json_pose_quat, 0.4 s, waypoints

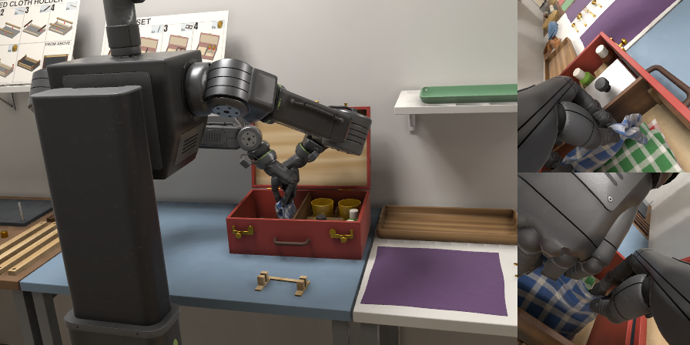R 514 -184 923, 0 4 -100, -3 100 4, 0, tips 13 32 104, 22 40 105, 3 37 103, -9 36 47, -18 35 43. L 428 -197 922, 0 6 -100, -3 100 6, 0, tips 13 -28 106, 18 -39 105, 6 -39 106, -8 -36 47, -18 -35 43. Base. Camera -984 -631 1468, 90 32 -29, 31 -95 -8
{"right": {"position": [0.514, -0.184, 0.923], "rotation": [0.001, 0.015, -1.000, -0.019], "gripper": 0.000, "thumb": [0.013, 0.032, 0.104], "index": [0.022, 0.040, 0.105], "middle": [0.003, 0.037, 0.103], "ring": [-0.009, 0.036, 0.047], "little": [-0.018, 0.035, 0.043]}, "left": {"position": [0.428, -0.197, 0.922], "rotation": [0.000, 0.017, -0.999, -0.031], "gripper": 0.000, "thumb": [0.013, -0.028, 0.106], "index": [0.018, -0.039, 0.105], "middle": [0.006, -0.039, 0.106], "ring": [-0.008, -0.036, 0.047], "little": [-0.018, -0.035, 0.043]}, "base": [0.000, 0.000, 0.000]}

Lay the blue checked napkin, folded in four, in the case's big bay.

{"right": {"position": [0.513, -0.147, 0.888], "rotation": [-0.002, 0.017, -1.000, 0.002], "thumb": [0.015, 0.053, 0.095], "index": [0.017, 0.031, 0.101], "middle": [0.004, 0.033, 0.099]}, "left": {"position": [0.426, -0.159, 0.888], "rotation": [0.001, 0.016, -0.999, -0.042], "thumb": [0.016, -0.055, 0.094], "index": [0.016, -0.029, 0.100], "middle": [0.003, -0.028, 0.099], "little": [-0.018, -0.034, 0.044]}}
